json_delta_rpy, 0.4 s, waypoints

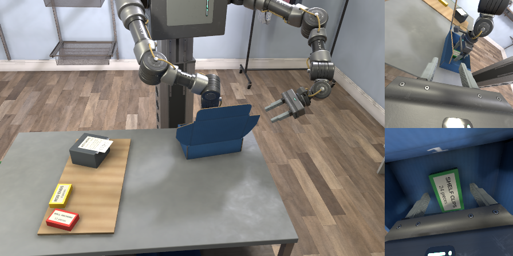R 447 -4 24, 3 2 -100, 2 -100 -2, 98. L 570 209 200, -18 -85 -49, -96 5 26, 52. Base. Camera 1484 -458 876, -77 28 -57, 32 95 4

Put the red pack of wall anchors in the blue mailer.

{"right": {"position": {"x": -1.1, "y": -12.1, "z": 79.0}, "rotation": {"roll": 6.7, "pitch": -7.4, "yaw": 11.8}}, "left": {"position": {"x": 0.2, "y": 0.2, "z": -0.2}}}
